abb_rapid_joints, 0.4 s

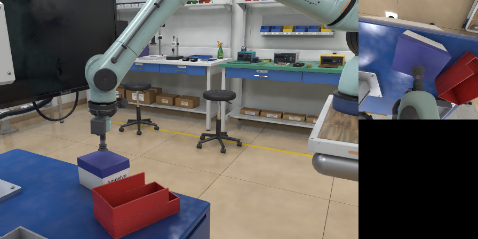R joints -32 61 8 78 -13 37 114, 842 293 98, 6 4 -100, -92 -38 -7, 0. Camera 305 843 395, 47 -84 -28, -87 -49 -1
MoveAbsJ [-32.1,61.2,8.4,78.1,-13.0,37.4,113.8], vmax, fine, tool0;
g_MoveTo 0.0;

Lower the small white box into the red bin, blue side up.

MoveAbsJ [-31.5,65.2,9.6,73.1,-13.1,42.5,113.2], vmax, fine, tool0;
